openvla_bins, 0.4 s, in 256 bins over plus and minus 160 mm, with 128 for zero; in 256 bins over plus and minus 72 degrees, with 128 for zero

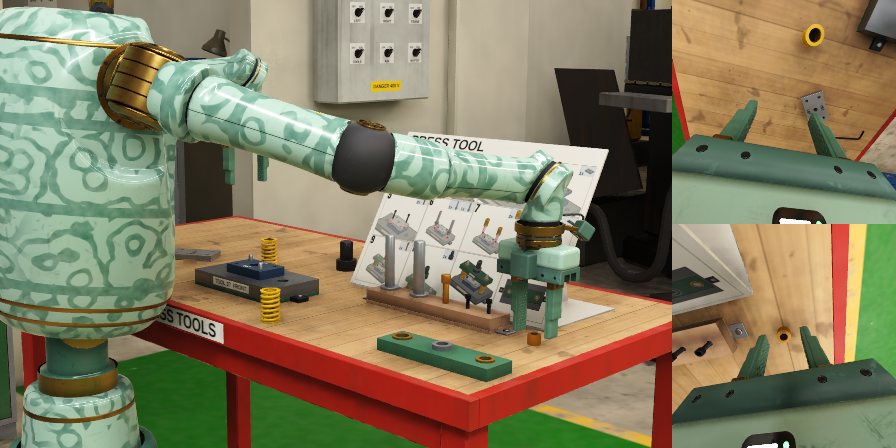R 287 147 1500, -1 98 18, 69 14 -71, 44. L -181 -95 2098, -1 98 17, -73 11 -68, 72. Base. Camera 439, 0 -98 -18

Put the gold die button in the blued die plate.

128 131 128 128 128 128 102 128 128 128 128 128 128 166 128 128 128
